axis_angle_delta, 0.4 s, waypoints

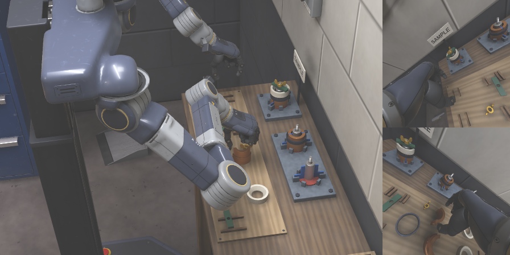R 399 -5 75, 0 7 -100, 100 -5 0, 36, tips 15 12 124, 15 82 125, 6 43 74, -10 40 66, -21 39 60. L 408 264 122, 1 0 -100, -99 -11 -1, 36, tips 15 -12 124, 15 -82 126, 6 -44 74, -10 -41 66, -21 -39 60. Base. Camera 112 -1357 1299, 8 76 -64, 99 -14 -5

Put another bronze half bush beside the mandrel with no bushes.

right position: 0.0 0.1 -2.9; rotation: 0.91 0.28 -0.31 0.1; gripper: 3.6; thumb: 0.0 0.0 0.0; index: 0.0 0.0 0.0; middle: 0.0 0.0 0.0; ring: 0.0 0.0 0.0; little: 0.0 0.0 0.0
left position: 0.0 0.0 0.0; thumb: 0.0 0.0 0.0; index: -0.1 0.0 0.0; middle: -0.1 0.0 0.0; ring: 0.0 0.0 0.0; little: 0.0 0.0 -0.1
base: 0.0 0.0 0.0
